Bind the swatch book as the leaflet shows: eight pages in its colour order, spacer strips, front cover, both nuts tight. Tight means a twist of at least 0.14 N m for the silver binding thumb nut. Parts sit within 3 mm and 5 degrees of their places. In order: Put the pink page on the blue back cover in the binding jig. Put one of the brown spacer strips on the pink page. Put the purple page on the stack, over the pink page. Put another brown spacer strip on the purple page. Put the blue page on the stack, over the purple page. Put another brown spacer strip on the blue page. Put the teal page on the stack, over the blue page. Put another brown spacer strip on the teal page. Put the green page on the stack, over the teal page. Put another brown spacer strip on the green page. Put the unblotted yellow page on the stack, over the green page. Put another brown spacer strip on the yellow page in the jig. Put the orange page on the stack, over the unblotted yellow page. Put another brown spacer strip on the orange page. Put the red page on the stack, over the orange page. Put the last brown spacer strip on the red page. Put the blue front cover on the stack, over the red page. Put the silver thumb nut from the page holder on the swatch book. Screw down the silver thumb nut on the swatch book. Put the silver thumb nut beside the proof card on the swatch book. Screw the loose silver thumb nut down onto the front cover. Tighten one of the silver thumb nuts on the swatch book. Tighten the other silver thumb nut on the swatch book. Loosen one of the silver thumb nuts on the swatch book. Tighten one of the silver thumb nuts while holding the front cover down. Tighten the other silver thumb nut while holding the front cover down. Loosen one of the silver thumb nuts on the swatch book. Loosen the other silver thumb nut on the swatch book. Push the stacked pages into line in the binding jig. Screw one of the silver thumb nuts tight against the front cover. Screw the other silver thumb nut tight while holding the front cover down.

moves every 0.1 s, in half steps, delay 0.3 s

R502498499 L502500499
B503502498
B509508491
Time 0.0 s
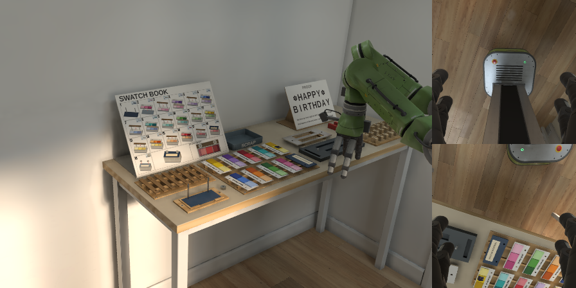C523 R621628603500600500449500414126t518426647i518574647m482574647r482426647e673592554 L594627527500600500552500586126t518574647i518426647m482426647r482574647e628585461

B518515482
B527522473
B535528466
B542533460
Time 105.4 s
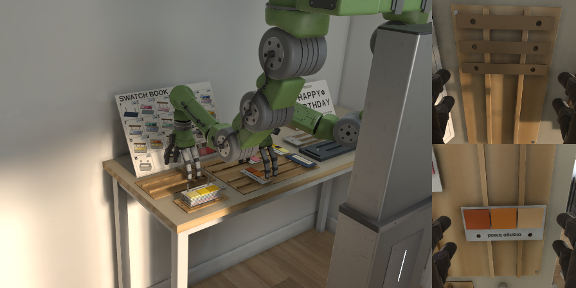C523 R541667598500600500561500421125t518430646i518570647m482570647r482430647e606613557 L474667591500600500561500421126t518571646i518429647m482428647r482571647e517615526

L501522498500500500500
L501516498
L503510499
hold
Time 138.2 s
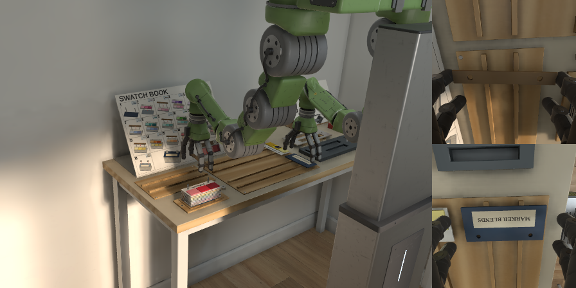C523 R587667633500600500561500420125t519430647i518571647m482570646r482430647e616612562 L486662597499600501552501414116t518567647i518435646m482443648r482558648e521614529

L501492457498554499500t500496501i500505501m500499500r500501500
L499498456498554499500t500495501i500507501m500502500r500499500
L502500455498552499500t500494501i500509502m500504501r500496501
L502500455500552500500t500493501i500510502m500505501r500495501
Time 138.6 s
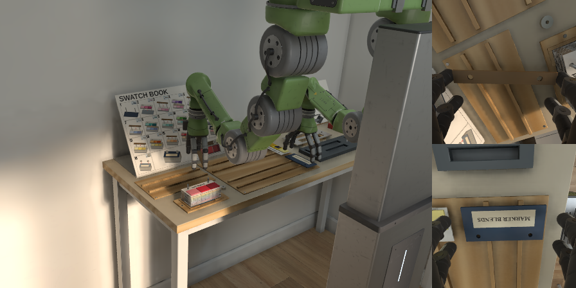C523 R587667633500600500561500420125t519430647i518571647m482570646r482430647e616612562 L487656588500600501516501401117t518567647i518434647m482439648r482562648e523616523

L501498457500552500500m500504501
L501498457497552501500i500510502
L502500455497552501500m500501500
L503500456500552500500t500495502i500509502m500499500r500501500
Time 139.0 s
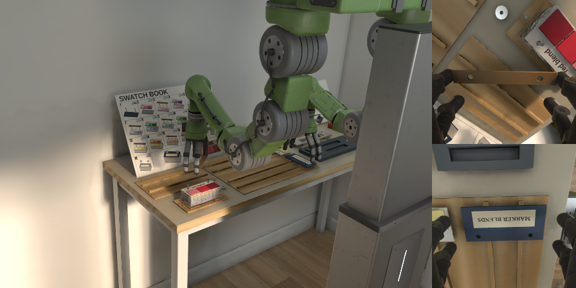C523 R587667633500600500561500420125t519430647i518571647m482570646r482430647e616612562 L487655579500600501475501403116t518567647i518435647m482442648r482560648e525617516

L501500460500550500500t500496501i500507501m500497499r500502499
Re499502502 L501504464500544500500t500497501i500505501m500496499r500504499e512492474
L501512469498536499500i500504501m500495499r500505499
L502520480498522499500t500498500i500503501m500496499
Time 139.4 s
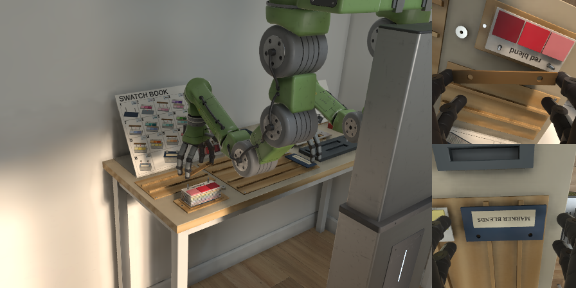C523 R587667633500600500561500420125t519430647i518571647m482570646r482430647e616612562 L487655569500600500440500420116t518567647i518435647m482444649r482558649e528618508

L500524491m500497499r500503499
Re500492500 L499514497499502502500i500504501e501508498
Lt500496501i500506501m500501500r500499500
Lt500495502i500507502m500503501r500497501
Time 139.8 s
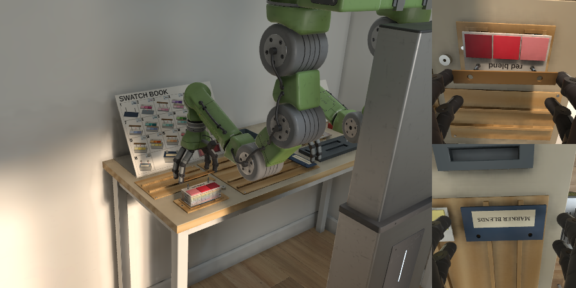C523 R587667633500600500561500420125t519430647i518571647m482570646r482430647e615612562 L487658563501600500421500439117t518567647i518434646m482439648r482563648e531617504

Lt500493502i500510502m500506501r500494501
L501500498t500492502i500511502m500506501r500494501
L503508499t500491501i500512502m500506501r500494501
L502516501
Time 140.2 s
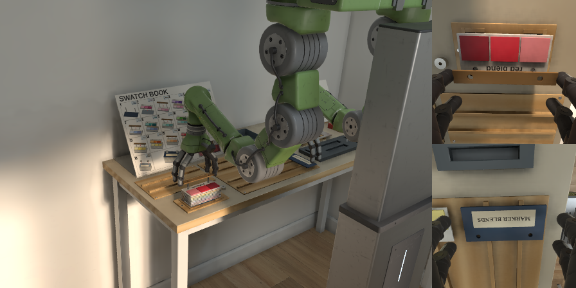C523 R587667633500600500561500420125t519430647i518571647m482570646r482430647e616611562 L487660563500600499420500440117t518567647i518435646m482439647r482563648e531618503

L500518500t500493501i500510502m500501500r500499500
R501500498 L501516498t500495501i500509501m500497499r500503499
R501508498 L502514496t500496501i500507501m500495499r500505499
R501516498 L502512496t500496501i500506501m500495499r500505499
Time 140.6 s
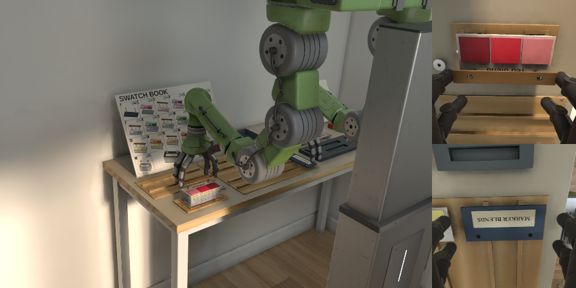C523 R587667633500600500561500420125t519430647i518571647m482570646r482430647e616611562 L487662563500600499420499440116t518566647i518435646m482445649r482556649e531619503

R501524498 L501508498502500501500t500496501i500505501m500496499r500504499
R501528498 L501506498t500498500i500503501m500496499r500504499
R501524498
R501518498
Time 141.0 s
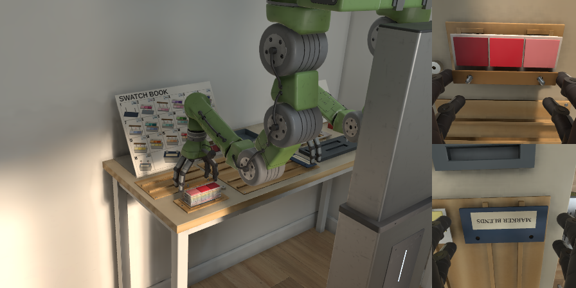C523 R587669633500600500561500420125t519430647i518571647m482570646r482430647e616612562 L487665563500600499420500440117t518567646i518435646m482441648r482560648e531620503

hold
hold
R501498498
Rt500503500i500498500m500497500r500503500 Li500503501
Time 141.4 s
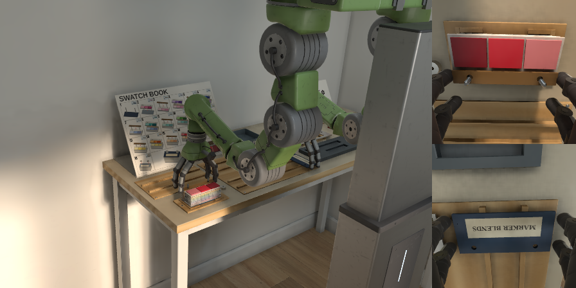C523 R587674633500600500561500421125t519430647i518571647m482570646r482430647e616613562 L487666563500600500420500439118t518567646i518434646m482438647r482563647e532620502

Rt500505500i500496500m500495500r500505500 Lt500499500i500501500
Rm500495500 Lt500501500i500499500
Rt500503500i500496500m500495500r500504500 Lt500502500i500499500m500498500r500502500
Rt500500501i500499501m500497501r500502501 Lt500502500i500498500m500497500r500503500
Rt500504501i500493502m500491502r500508502 Lt500503500i500497500m500496500r500503500
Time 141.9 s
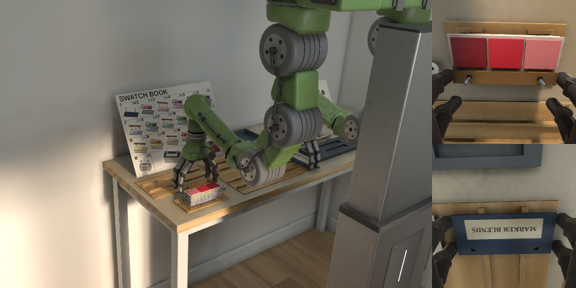C523 R588675633500600500561500420119t519433647i518568647m482567646r482433647e616614562 L487666563500600500420500439118t518567646i518434646m482438647r482563647e532620502

Rt500505502i500491503m500490503r500510503 Lt500505500i500495500m500493500r500506500
Rr500510502 Lt500503501i500497501m500494500
Ri500493501 Lt500500501
Rt500505501i500493501
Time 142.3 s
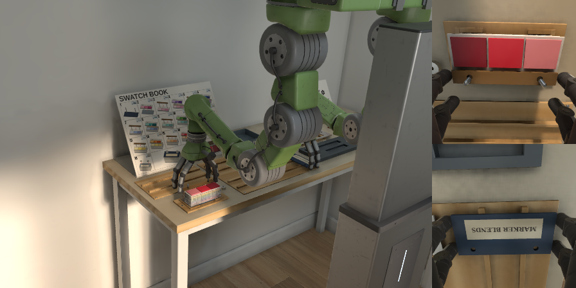C523 R588675633500600500561500420117t519434647i518567647m482566646r482434647e616614562 L487666563500600500420500440124t518571646i518430646m482434647r482567647e532620502

hold
hold
R501488498 L501486498
R499472497 L501472498
R495456493500502500500 L497456494500498500500
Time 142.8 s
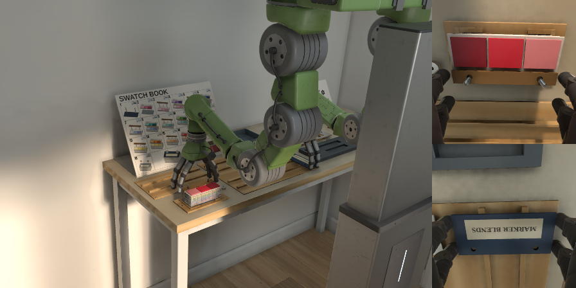C523 R588675633500600500561500420116t519434647i518566647m482566647r482434647e616614562 L487666563500600500420500439126t518572647i518428647m482429647r482571647e532620502

R484446484500506500500 L488444484500494500500
R458458464500520500500 L466452461500486500500
R437474445500532500500 L446468436498476499500
R423484436498536499500 L435478423499472497500
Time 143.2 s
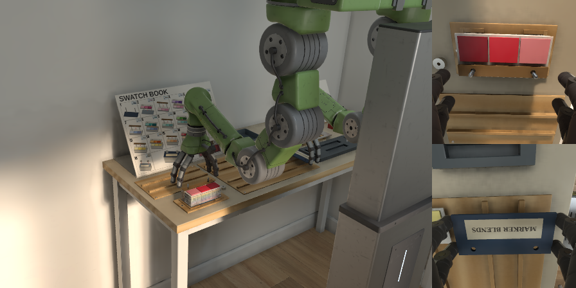C523 R587668633500600500560500420116t519434647i518566647m482566647r482434647e616612561 L486659562499600500421500439126t518572647i518428647m482429647r482571647e531619503

R418488433498538499500 L431482422500470500500
R419490431500538500500 L431484422499470502500
R421490432499538502500 L431482422499470502500
R423488433499538502500 L433480423498470499500
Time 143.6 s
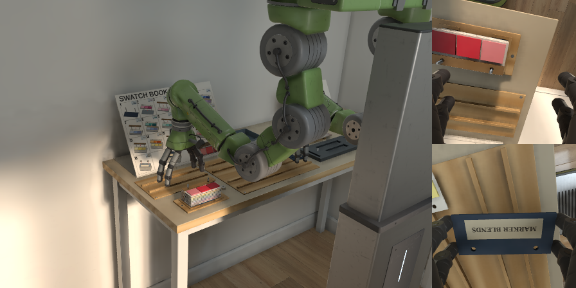C523 R572662621500600500540500408116t519434647i518566647m482566647r482434647e615612558 L475652549500600501433501426126t518572647i518428647m482429647r482571647e529615501

R420488434499538502500 L433480423498470499500
R420488434499538502500 L431480422499470502500
R420488434497538501500 L433482423499470502500
R421488432496538503500 L433482423499472502500
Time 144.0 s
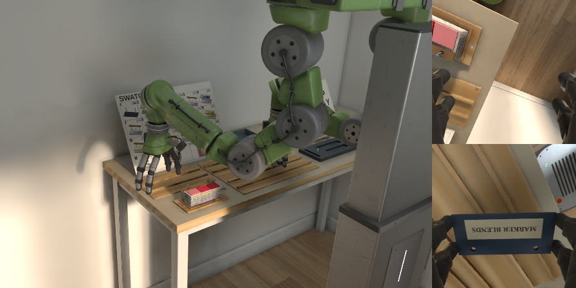C523 R555660606501600501511501401116t519434647i518566647m482566647r482434647e612613556 L459648532501600501452501412126t518572647i518428647m482429647r482571647e524613498

R420488434499538502500 L435482426497472501500
R422488435499538502500 L446484436497476501500
R422490435499538502500 L456484447499480502500
R423492433499538502500 L469488460499484502500
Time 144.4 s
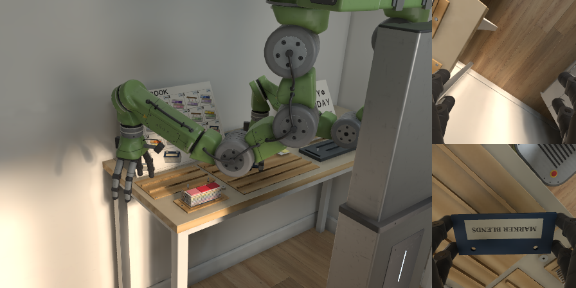C523 R537658592501600500482501402116t519434647i518566647m482566647r482434647e604613557 L444645515501600501472501404126t518572647i518428647m482429647r482571647e515610496

R421492432498540504500 L480492473499490502500
R422494435498540504500 L493494487
R422496435499538502500
R423498436499536502500
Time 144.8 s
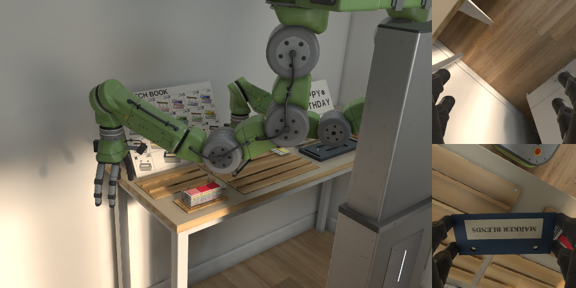C523 R519656577501600501455501411116t519434647i518566647m482566647r482434647e592612556 L435642505501600501486501401126t518572647i518428647m482429647r482571647e507607494

R425498437499536502500 L502498501
R437504445498532504500
R449510459500524504500 L503498499
R472518476501514503500
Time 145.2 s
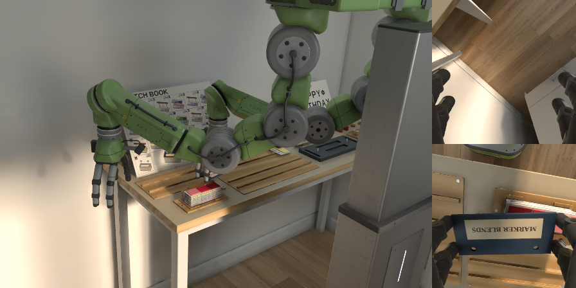C523 R502656563501600500431501428116t519434647i518566647m482566647r482434647e578609553 L434642504500600500487500401126t518572647i518428647m482429647r482571647e506606494

R491522491
hold
R504504502498500504500
hold
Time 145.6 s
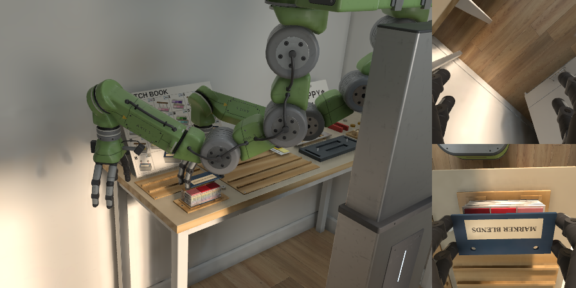C523 R492659555501600501421501439116t519434647i518566647m482566647r482434647e569605550 L434642504500600500487500401126t518572647i518428647m482429647r482571647e506607494

hold
R503504499
R504512500
R504516500
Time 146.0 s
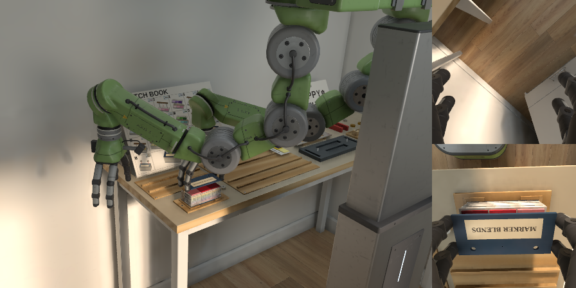C523 R492660555500600500421500439116t519434647i518566647m482566647r482434647e569606550 L434642504500600500487500401126t518572647i518428647m482429647r482571647e506607494

R502514501
R502510501
R502506501
R503502499
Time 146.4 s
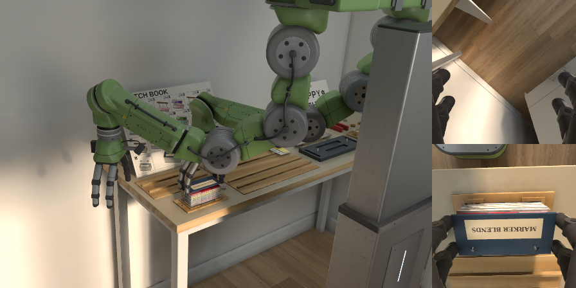C523 R493663555500600500421500439116t519434647i518566647m482566647r482434647e570607550 L434642504500600500487500401126t518572647i518428647m482429647r482571647e506607494

R502500496
R504500497
hold
R504500500
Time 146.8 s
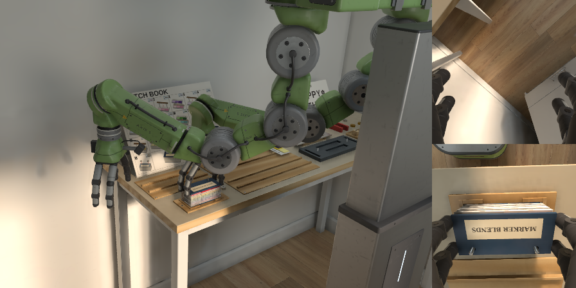C523 R492665555500600500421500439116t519434647i518566647m482566647r482434647e570607550 L434642504500600500487500401126t518572647i518428647m482429647r482571647e506607494

R504502502
hold
R503500499t500503501i500494502m500493502r500507502
Rt500501501i500498501m500498501r500502501
Rt500499500i500501500m500501500r500499500
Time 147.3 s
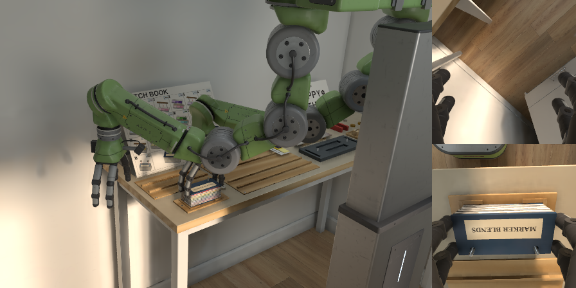C523 R493665555500600500421500439116t519434647i518566647m482566647r482434647e570607550 L434642504500600500487500401126t518572647i518428647m482429647r482571647e506607494

Rt500499500i500501500m500501500r500499500
Rt500498500i500502500m500502500r500498500
Rt500498500i500502500m500502500r500498500
Rt500498500m500502500r500498500
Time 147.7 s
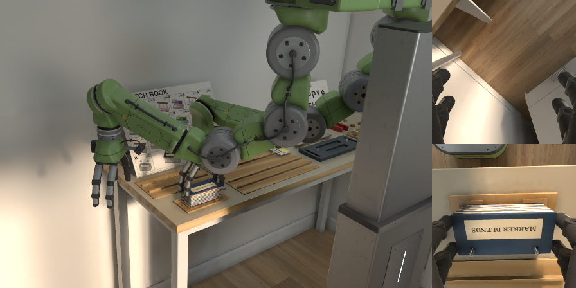C523 R493665555500600500421500439119t519432647i518567647m482567647r482433647e570607550 L434642504500600500487500401126t518572647i518428647m482429647r482571647e506607494

hold
Ri500501500m500501500r500499500
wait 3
Rt500499500i500501500m500501500r500499500
Rt500497500i500502500m500502500r500498500
Ri500503500m500503500r500497500
Rt500498499
hold
Rt500499500
hold
hold
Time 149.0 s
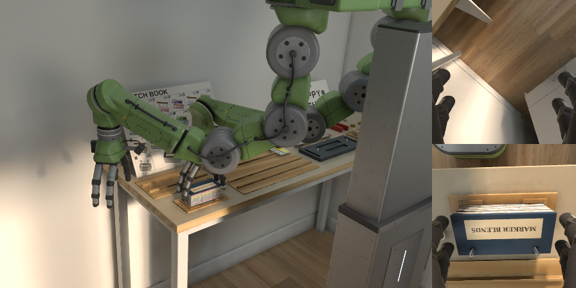C523 R493665555500600500421500439126t519427647i518574647m482574647r482426646e570607550 L434642504500600500487500401126t518572647i518428647m482429647r482571647e506607494

R503486499
R504472502
R508456507502508501500
R516450516504518502500t500503500i500497500m500497500r500503500
R528464531507538504500t500509500i500492500m500492500r500509500
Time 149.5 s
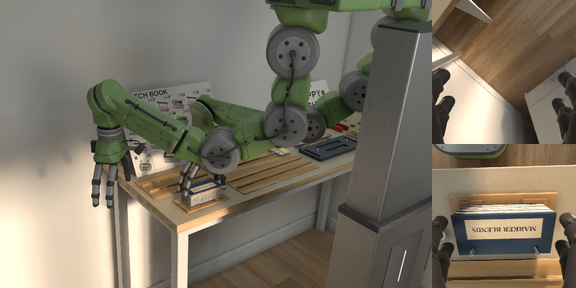C523 R493664555500600500421500439126t519426647i518574647m482574647r482426646e570607550 L434642504500600500487500401126t518572647i518428647m482429647r482571647e506607494

R540486547511558504500t500512500i500489500m500488500r500512500
R546498554514566503500t500510500i500490500m500489500r500511500
R546500554517566502500t500508499i500490499m500489499r500511499
R545500556518566501500t500506500i500490500m500489500r500511500
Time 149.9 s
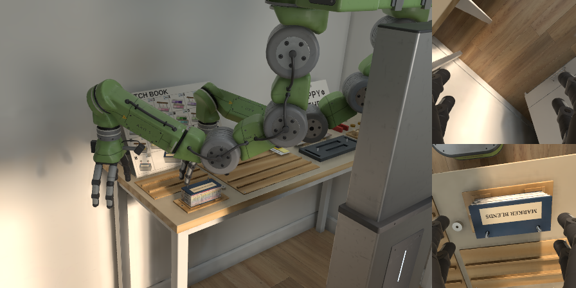C523 R495656559498600503412499452124t519430647i518570647m482570647r482430647e573608551 L434642504500600500487500401126t518572647i518428647m482429647r482571647e506607494

R544500553516566500500t500505500i500490500m500489500r500512500
R539500546513558498500t500506500i500489500m500488499r500513498
R532502538511546497500t500507500i500490499m500488496r500512495
R521508525508530498500t500508500i500490495m500488491r500513489
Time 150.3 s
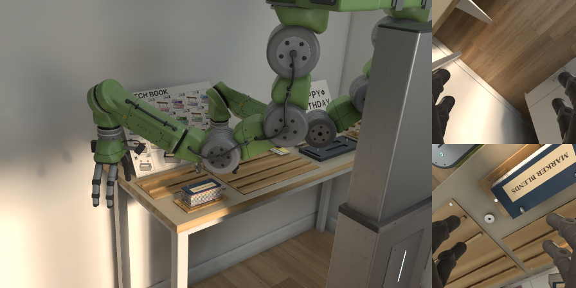C523 R505655572500599515400500500099t519442647i518556647m482556646r482445646e580612552 L434642504500600500487500401126t518572647i518428647m482429647r482571647e506607494

R513514514505518498500t500508500i500488489m500487485r500513486
R508510507t500509496i500488485m500489488r500511489
Rt500509492i500489488m500490492r500510494
R503498499500500500500t500509489i500490493m500491497r500508498
